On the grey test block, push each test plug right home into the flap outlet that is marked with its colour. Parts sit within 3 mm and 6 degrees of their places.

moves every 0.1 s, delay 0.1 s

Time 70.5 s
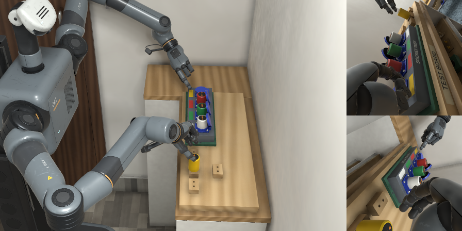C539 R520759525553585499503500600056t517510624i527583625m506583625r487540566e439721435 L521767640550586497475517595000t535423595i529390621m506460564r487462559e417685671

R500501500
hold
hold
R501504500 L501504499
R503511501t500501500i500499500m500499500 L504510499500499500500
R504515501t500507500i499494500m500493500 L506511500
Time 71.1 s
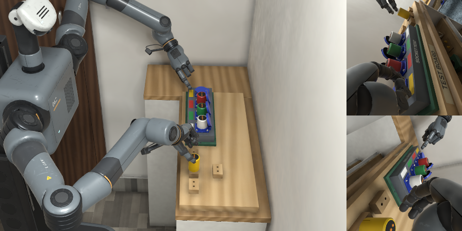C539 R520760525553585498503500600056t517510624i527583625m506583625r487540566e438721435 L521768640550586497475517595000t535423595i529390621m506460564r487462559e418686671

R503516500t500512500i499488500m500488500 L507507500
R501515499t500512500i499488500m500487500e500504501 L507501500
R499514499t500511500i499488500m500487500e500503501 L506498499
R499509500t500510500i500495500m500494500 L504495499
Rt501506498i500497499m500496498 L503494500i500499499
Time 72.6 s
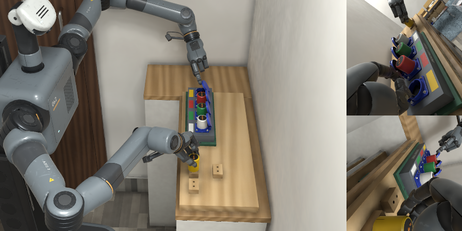C539 R521768525554584498503500600028t515524623i526570625m506568625r487540560e439724436 L533761639530595490486515598000t535423595i530390620m506460564r487462559e437695671

R500485500 L522498500497508513500
R500479500r500501499 L519501499497507511500
R500473500 L515501499497506509500i500500501
R499468500 L511502500498504507500
R500469500 L507501499499502504500
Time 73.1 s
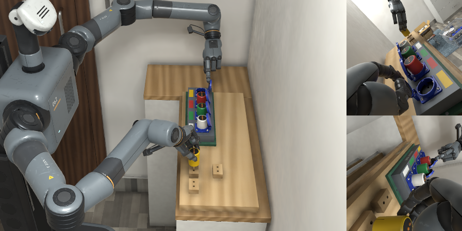C539 R521760525553585498503501600028t516524623i526570625m506568625r487542557e439721435 L543760639503598480499520598000t535423595i530390620m506460564r487462559e460705661

R499478500
R499487500 L501500500500500500500i500501500
hold
hold
R501500500 Li500499499
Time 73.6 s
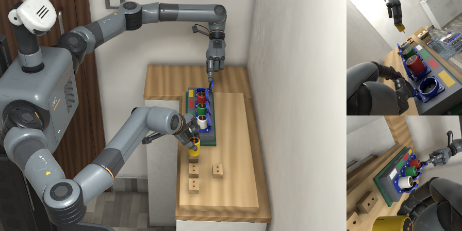C539 R521750525553585498503501600028t516524623i526570625m506568625r487542557e440716435 L545760639499598479500521598000t535423595i530390621m506460564r487462559e464707658

hold
hold
R500492507
R501485517
R503485531
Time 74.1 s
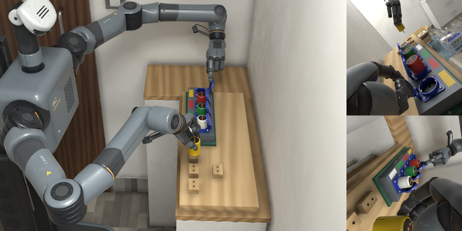C539 R521749526553585498503501600028t516524623i526570625m506568625r487542557e441716436 L545760639499598479500521598000t535423595i530390620m506460564r487462559e464707658

R504490543
R505495551e532499530
R505498553500500500500 Le501497499
R504499552 Li500501501
R504499552501500500500
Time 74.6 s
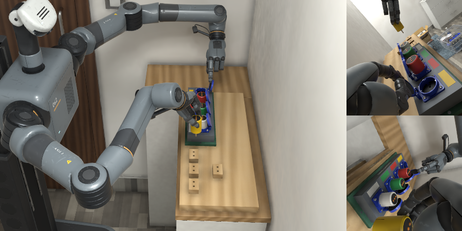C539 R523744546553585498503501600028t516524623i526570625m506568625r487542557e456715450 L545760639499598479500521598000t535423595i530389620m506460564r487462559e464707658

R504501553
R504500553500499500500
R504500553500499500500
R505500553
R505500552501500500500
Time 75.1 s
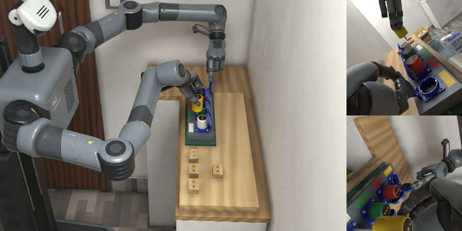C539 R526744578551586498503501600028t516524623i526570625m506568625r487542557e469715474 L545760639499598479500521598000t535423595i530390621m506460564r487462559e464707658

R504499552
R504500552
R505500552501499500500
R505501552
R505503549e492491552 Le500501500
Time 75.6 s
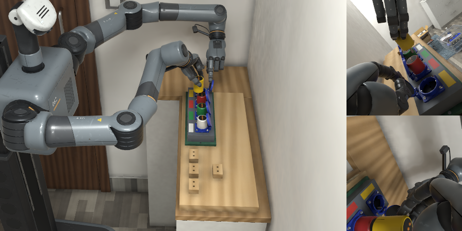C539 R529744606550586498502501600028t516524623i526570625m506568625r487542557e472713501 L545760639499598479500521598000t535423595i530390621m506460564r487462559e464707658

R506513537e491490541 Li500501500e499501500
R508522523e492492527 Le500500500
R508524510501500500500e495495516 Le500500500
R507521503e497498508
R505517500e499500503
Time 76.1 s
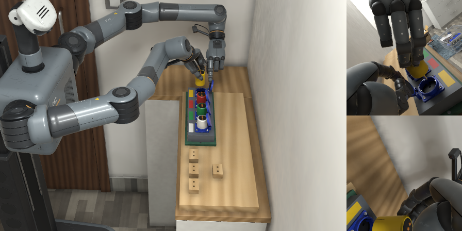C539 R531752624550587498502501600028t516524623i526570625m506568625r487542557e468708521 L545760639499598479500521598000t535423595i530390620m506460564r487462559e464707658

R504514500e499501502
R502508500e500501500
hold
hold
hold
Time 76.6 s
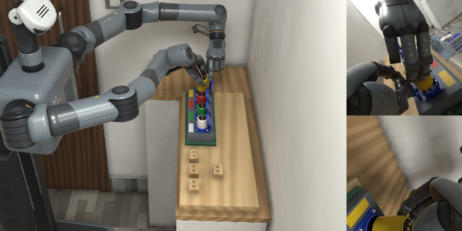C539 R533758624550587499502500600028t516524623i526570625m506568625r487542557e467709522 L545760639499598479500521598000t535423595i530390621m506460564r487462559e464706658

hold
R500501500t507538484r500501499
R499502499500500499500e500495499 Le501500500
R499503499e500492498
R500503499e500495501
R500504500e499496502
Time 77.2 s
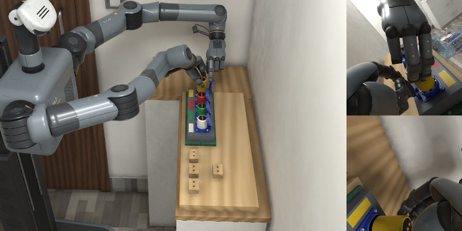C539 R533759624551586499502500600028t518524623i526570625m506567624r486543556e468707522 L545760639499598479500521598000t535423595i530390621m506460564r487462559e464707658

R500505500e499495502
R500505500e499497501
R500505500e499497502
R500505500 L500500500
R501505499
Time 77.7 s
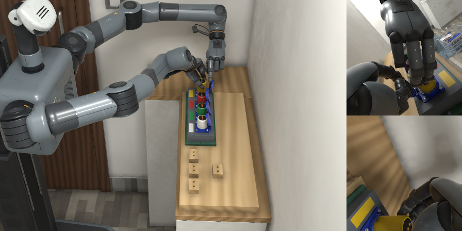C539 R533761624551586499502500600028t517524623i526570625m506567625r486543556e467705523 L545760639499598479500521598000t535423595i529390621m506460564r487462559e464706658

R501505499
hold
hold
hold
R500505500 L501497504
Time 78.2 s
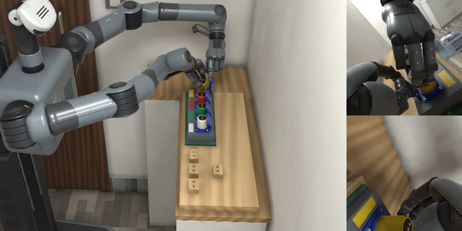C539 R533762624551586499502500600028t517524623i526570625m506567625r486543556e467705523 L545760639499598479500521598000t535423595i529390621m506460564r487462559e464706658

R500508500 L501493509
R501510500 L500492510501499500500
R501512500 L499493510502497499500
R500514500 L498493511504493498500
R501516500 L496492512505489496500
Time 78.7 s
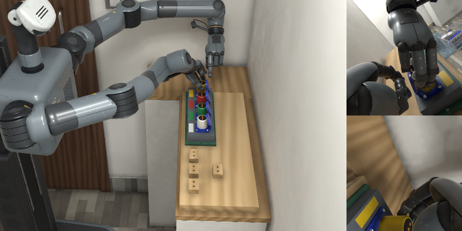C539 R533764624551586500502499600028t516524623i526569625m506567624r486543556e467706523 L544756643501598481498519598000t535423595i529390621m506460564r487462559e464705658

R501518500t505538484i498479493 L494492513506487495500
R501517499 L494493513507487495500
R501517499 L496495509505489497500
R501516499499500502500 L499498505503493498500
R501512500 L502501503
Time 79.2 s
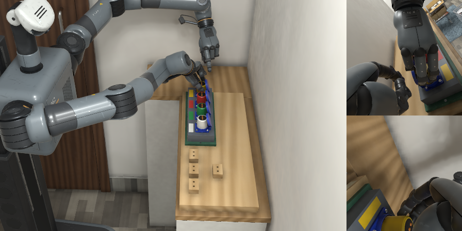C539 R532765624552585500502499600028t515524623i526569624m506567624r486543556e467708523 L541752649511599493478510597000t535423595i529390621m506460564r487462559e449698667

R501507500
R501502499
R501498499
R501497499
hold
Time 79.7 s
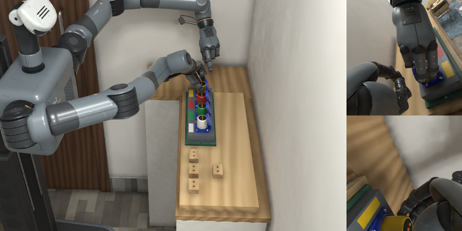C539 R533765624550586499502500600028t516524623i526569624m506567625r486543556e467707523 L542753650512599494476509597000t535423595i529390621m506460564r487462559e447697668

hold
hold
R500499499
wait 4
Rt504538484
hold
hold
Rt503537486i498480494m500481492
Rt501519495i499490498m500491497
Rt501500500i500500499m500499500
Rt500499500i500501500m500501500
R500500499t500499500i500501500m500501500 L500499500
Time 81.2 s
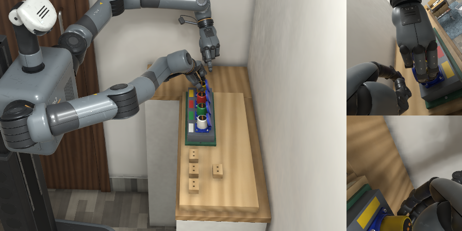C539 R533764624550586499502499600031t517522623i526571624m506569625r486543556e467707523 L542752650512599494476509597000t535423595i529390621m506460564r487462559e447697668

Rt500499499i500501500m500502499
Rt500497500i500502500m500503500
Rt500494500i501506500m500507499r500498504
Rt500496501i501506500r500499505
Ri500503500m500503500r500500506
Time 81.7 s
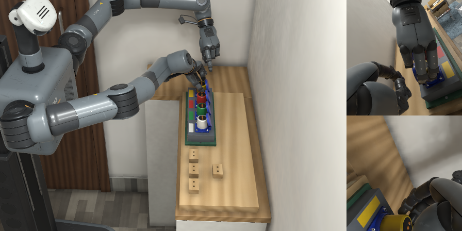C539 R533764624551586499502500600041t516518623i526576625m506575624r487542558e467707523 L542752650512599494476509597000t535423595i529390621m506460564r487462559e447697668

Ri500499500m500501500r500499506
R497494501t500495500i500504500m500506500r500499505 L497497499500498500500
R494486500t500494500i501505500m500507500r500499504 L492492498500495499500
R491479497 L486484497500491498500
R487475495 L480477496500488498500
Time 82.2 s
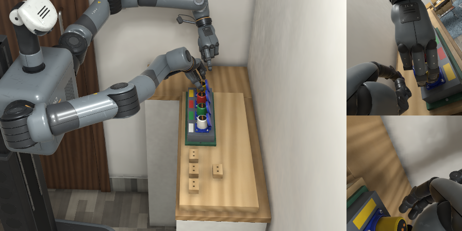C539 R532761624551586499502500600053t516512624i527581625m506582624r487541566e467705522 L540750649513599495471509595000t535423595i529390621m506460564r487462559e444696669

R482471489i500501500 L478474495500486498500
R478469482 L479475494500486498500
R478470479e502474469 L483481495500489499500
R479472479e500476472 L489487496500493499500
R483478484e499483479 L495493498500496499500
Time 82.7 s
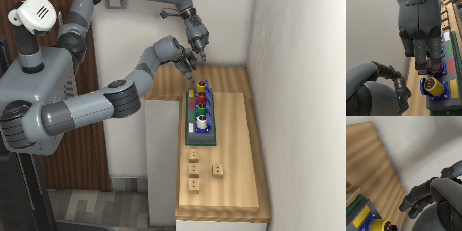C539 R521745616551586500502499600056t516511624i527583625m506583624r487541567e469694509 L530739647517599499450510586000t535423595i529390621m506460564r487462559e425688672

R489485490e498488486 L498497500
R494492495
hold
hold
hold
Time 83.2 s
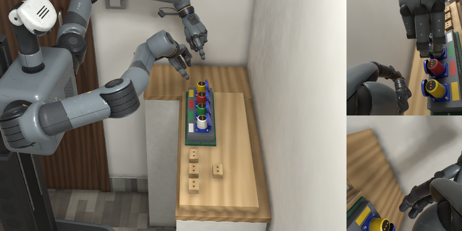C539 R517739612551586499502499600056t516511624i527583625m506583624r487541567e469688502 L529737647518598499449510585000t535423595i529390621m506460564r487462559e422687672

hold
hold
hold
hold
hold
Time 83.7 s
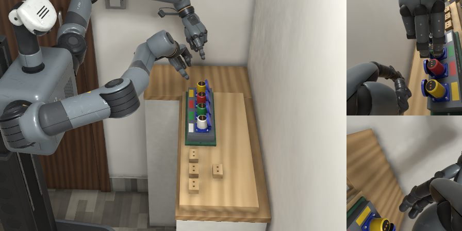C539 R517739612551586499502500600056t516511624i527583625m506583624r487541567e469688503 L529737647518598499449510585000t535423595i529390621m506460564r487462559e422687672

hold
hold
hold
hold
hold
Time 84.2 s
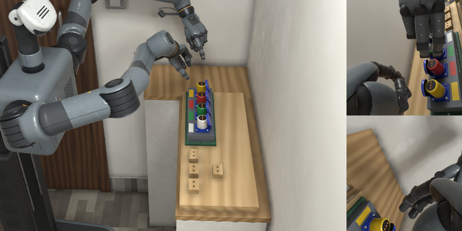C539 R517739612551586499502500600056t516511624i527583625m506583624r487541567e469688503 L529737647518598499449510585000t535423595i529390621m506460564r487462559e422687672

done
